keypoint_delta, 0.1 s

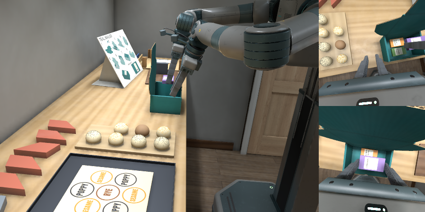R 66 359 1249, -20 98 2, 7 0 100, 94. L 77 351 1035, -32 93 20, 12 -16 98, 28. Base. Camera 489, 2 37 93, 100 -5 0

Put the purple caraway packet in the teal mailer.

R493519484500499502500501493 L500500500 B500500500
